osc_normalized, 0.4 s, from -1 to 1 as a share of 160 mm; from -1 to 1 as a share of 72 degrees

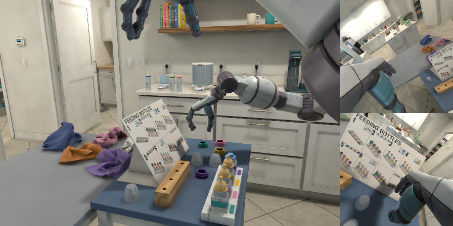R 744 -416 146, 0 1 -100, 100 -10 -1, 59, tips 21 18 153, 30 97 155, 5 97 154. L 715 213 568, 0 0 -100, -100 0 0, 119, tips 22 14 152, 30 -130 154, 6 -130 154. Base. Camera 529 785 535, 29 -93 -25, -96 -29 -2

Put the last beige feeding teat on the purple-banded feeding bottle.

[0.411, -0.427, -0.071, -0.005, 0.005, -0.129, 0.01, 0.000, 0.000, 0.000, 0.000, 0.000, 0.000, 0.000, 0.000, 0.000, 0.000, 0.000, 0.000, 0.000, 0.000, 0.000, -1.00, 0.000, 0.000, 0.000, 0.000, 0.000, 0.000, 0.000, 0.000, 0.000, 0.000, 0.000, 0.000]
